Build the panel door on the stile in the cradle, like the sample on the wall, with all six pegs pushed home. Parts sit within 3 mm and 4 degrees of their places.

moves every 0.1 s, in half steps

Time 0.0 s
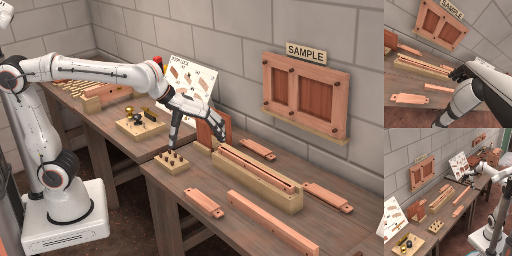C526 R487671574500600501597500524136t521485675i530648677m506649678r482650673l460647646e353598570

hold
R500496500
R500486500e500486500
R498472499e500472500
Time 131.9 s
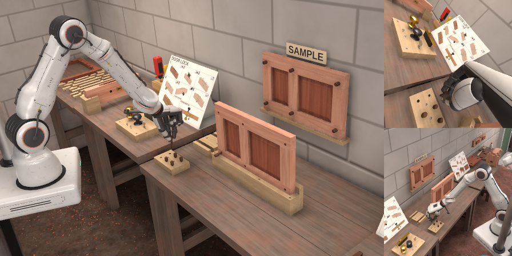C526 R453723680514599504531491595002t522554676i534578678m509578678r486559581l469559573e391578604

R564496438543556530500
R561512436542558527500r499502499
R556518436539556525500
R555522435540558523500
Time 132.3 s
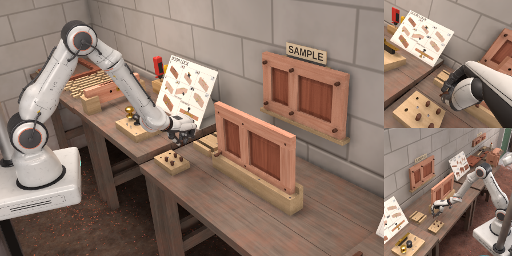C526 R467724667500593536574476563002t522554676i534577678m509578678r485561580l469560572e401582597

R553524434541560522500
R551528428540562519500
R548528426538562518500
R545530422539562516500
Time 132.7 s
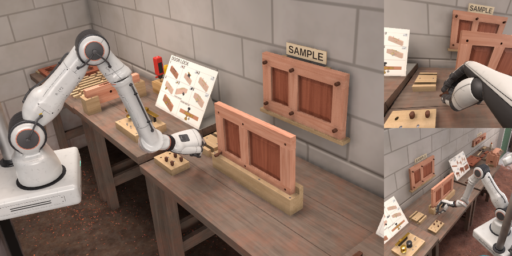C526 R479729653508579561596477517002t522554676i534577678m509578678r485561580l469560572e411589593

R545530420540560512500
R543530414539560509500
R542526413538560506500
R543520419537558501500
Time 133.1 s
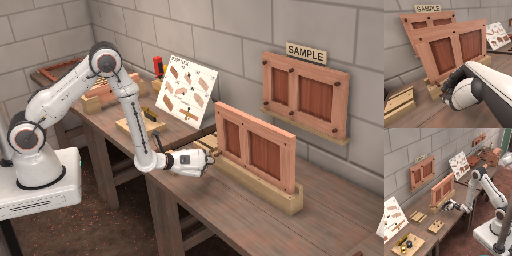C526 R490733636533560573594486469002t522554676i534577678m509578678r485561580l469560572e420600591

R546516421538556494500
R548510426537554489500
R548506431536552486500
R548504438535548484500
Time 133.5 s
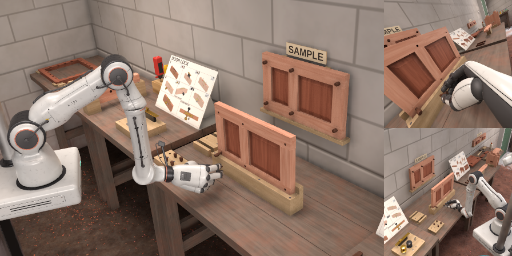C526 R501734622560540569578492437002t522554676i534577678m509578678r485561580l469560572e426612593

R549504443534546481500
R551502460530540480500
R555502486521528484500
R546502504511516493500
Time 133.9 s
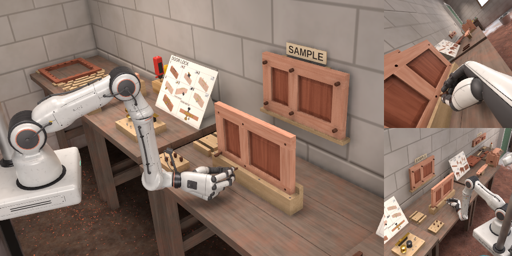C526 R515733613581516556557500418002t522554676i534577678m509578678r485561580l469560572e430625598

R528502512504508498500
R513500510
hold
hold
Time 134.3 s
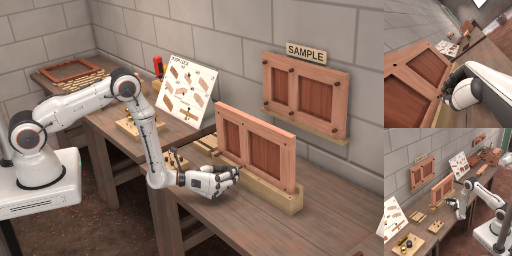C526 R518734615582515555555500417002t522554676i534577678m509578678r485561580l469560572e429627600

hold
R498498499
R499496502m499490495
R502496508499500502500
R506496510
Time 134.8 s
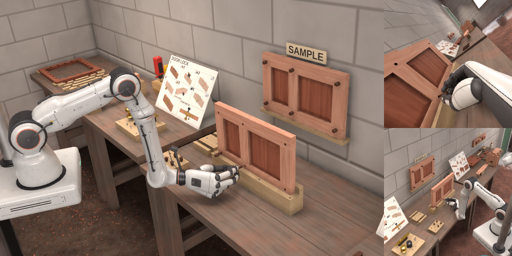C526 R518733616582516555555500417002t522554676i534577678m509578678r485561580l469560572e429626601

R508498507
R508500502
R509502501
R509502501
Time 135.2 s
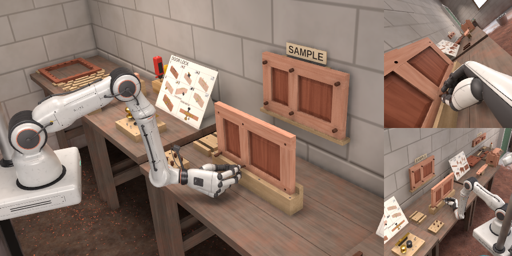C526 R520734617582516555555500417002t522554676i534577678m509578678r485561580l469560572e429627601

R506502501
R505500503
R507498504
R509496505
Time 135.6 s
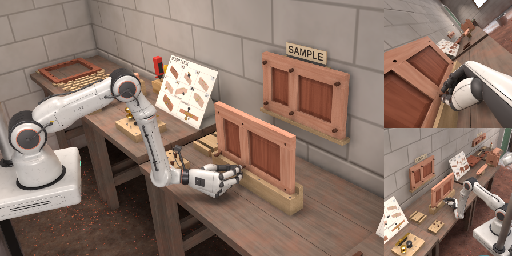C526 R521734618582516554555501417002t522554676i534577678m509578677r485561580l469560572e429628602

R512496507
R509496508
R508496507
hold
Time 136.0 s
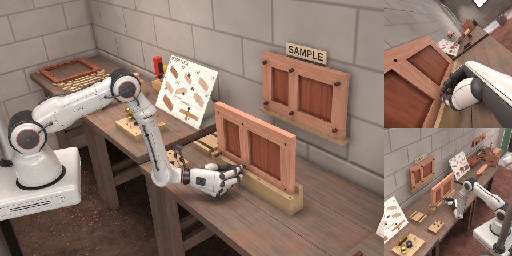C526 R522734618582516554555501416002t522554676i534577677m509578677r485561580l469560572e429628602

hold
R505496503t500514495i498494498m499493497
R503496502t500505498i499498499m500498499
Rt500499500i500501500m500501500
R502496501t500499500i500501500
R498496499t500498500i500502500m500502500
R495496497t500498500i500502500m500503500
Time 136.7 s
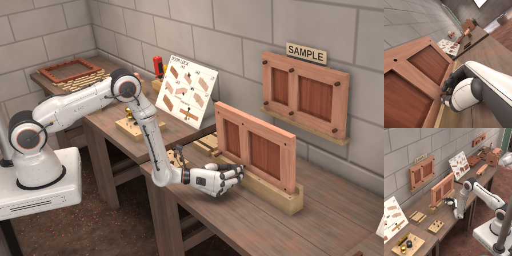C526 R522734618582516554555500417007t522551676i534580678m509580677r485561580l469560572e429628602

R489496491t500495500i500507500m500508500r500499502l500499502
R479498485t500494500i500509500m500509500r500500505
R460496477497496501500i500507500r500499506l501497507
R445494475492490502500m500503501r500499504l501499504
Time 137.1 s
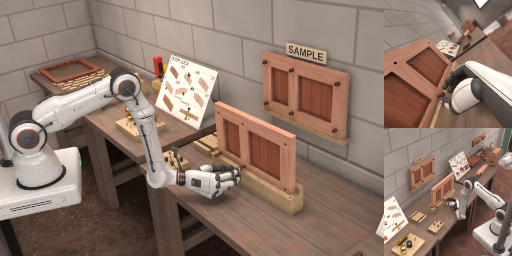C526 R516734615581518556557499418022t522545676i534588678m509589677r485560585l469557577e429626600

R438486499477476503500m500500501r501496506l501498507
R443480529463460504500r500497505l501499506
R451478548456454504500t500500501m500499500r500499506
R459478555457452503500r500500503
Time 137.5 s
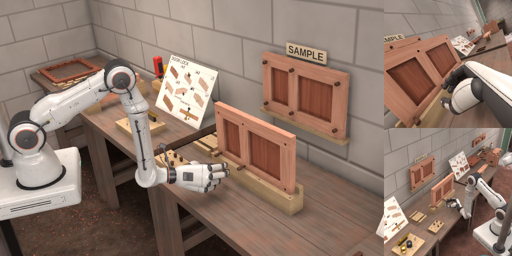C526 R504731622563538568577482439022t522545677i534588678m509588678r486557592l469556583e428616594

R461480558458450501500r500500503l501500501
R461482558457450498500i499500500
R458482559457450498500
R457484561455448497500
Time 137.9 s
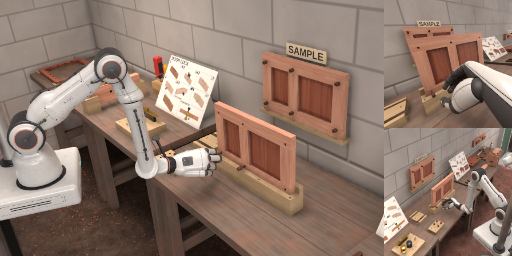C526 R494729635538560570592468477022t522545677i533589678m509588678r486557594l470556584e423605589

R457484561455446494500
R455486562456446493500
R455486562457446491500
R453486565455444490500
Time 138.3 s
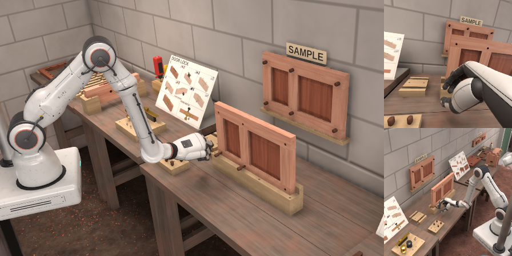C526 R485728647519577560591463519022t522545677i533588678m509588678r486557594l470556584e416594589

R451486564454442487500
R449488563455442485500
R446490561454444484500
R443492562453444482500
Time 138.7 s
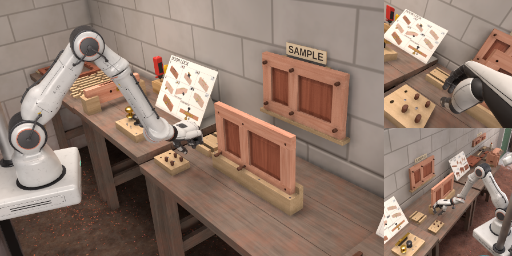C526 R473728659507593536569469566022t522545677i533588678m509588678r486557594l470556584e407586594

R440494560452444479500
R436502558453444477500
R435516552456446476500
R441532545461452479500
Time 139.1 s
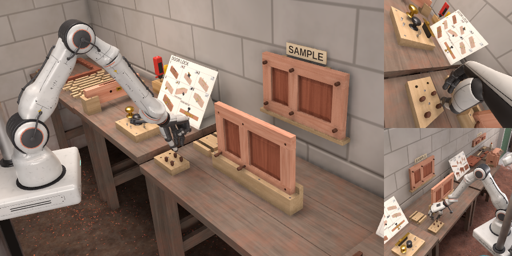C526 R459730671517598502527493596022t522545677i533588678m509588678r486557594l470556584e398582602

R461542528476468486500
R481544509491488495500
R494536499498498499500
R499528497
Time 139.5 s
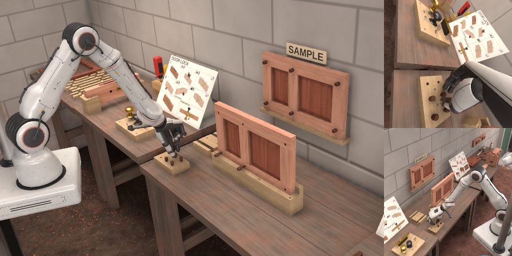C526 R455739674522597495517501599022t522545677i533588678m509588678r486557594l470556584e398586609

R499518497
R499512497
hold
hold
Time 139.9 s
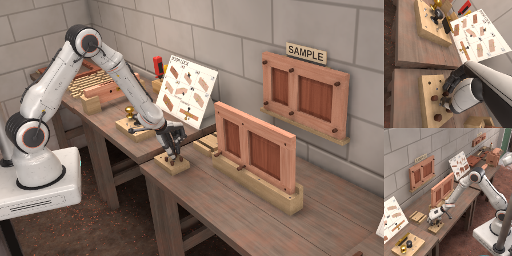C526 R455742674522598496517501599022t522545677i533588678m509588678r486557594l470556584e400588610

hold
Rt500504500i500499501m500497500
Rt500506500i500496501m500495500
Rm500495500
Rt500505500i500493500m500495500
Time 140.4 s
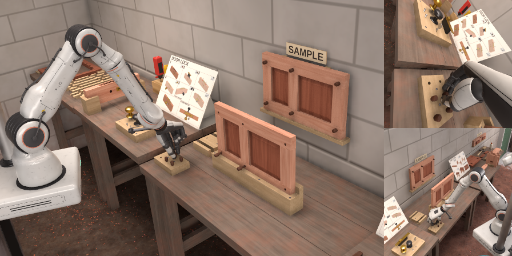C526 R455742674522598496517500598012t522551677i533585679m509583678r486557594l470556584e400588610

Rt500505500i500493499m500495500
Rt499505500i500493499m500495500
Rt499500499i500493499m500500499
Rt500506498i500498499m500497498r500500499
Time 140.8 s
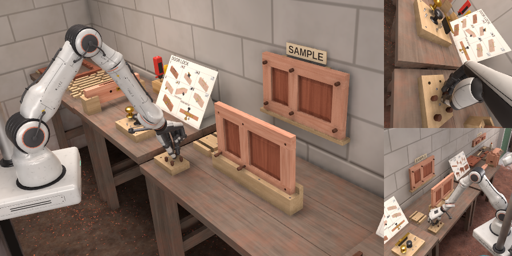C526 R455742674522598496517500598006t521552677i534578678m509581678r486557594l470556584e400588610

Rt501515495i499496498m500494497r500501496l500500497
Rt502521493i498494497m499491496r500500496l501500496
Rt502516495i499495498m499492497r500500496
R499490497t501514495i499494498r500500496l501501496
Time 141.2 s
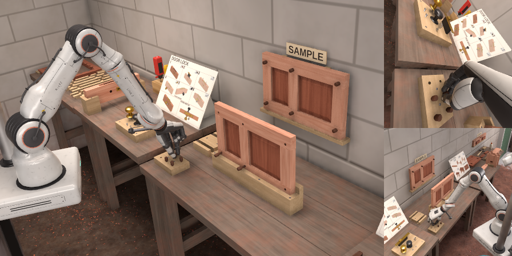C526 R455742674522598496517500598003t522555676i534579678m508580678r486557589l470556580e400588610

R499480497r500500496
R498460499i498494498r500501496l501501497
R499442497502500501500t500512496r500501496l500501497
R504428493503502502500t500513496i498493498m500491496r500501496l500501497
